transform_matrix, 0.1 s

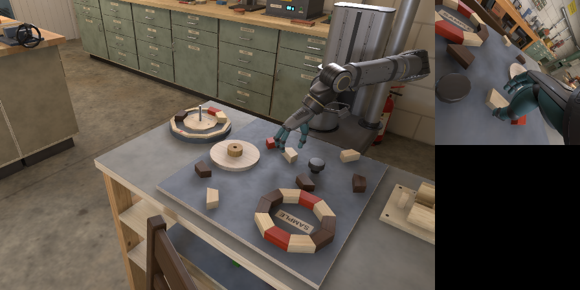R 426 57 52, 0 0 -100, 83 -56 0, 44, tips 12 11 105, 18 67 106, 3 68 106. Base. Camera 1136 350 535, -66 -52 -55, -63 78 1
matrix: 0.561 0.828 0.002 0.426 0.828 -0.561 0.003 0.057 0.003 0.000 -1.000 0.052; gripper: 0.044; thumb: 0.012 0.011 0.105; index: 0.018 0.067 0.106; middle: 0.003 0.068 0.106
base: 0.000 0.000 0.000

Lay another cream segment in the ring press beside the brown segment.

matrix: 0.561 0.828 0.002 0.426 0.828 -0.561 0.003 0.057 0.003 0.001 -1.000 0.048; gripper: 0.042; thumb: 0.012 0.013 0.105; index: 0.018 0.066 0.106; middle: 0.003 0.066 0.106
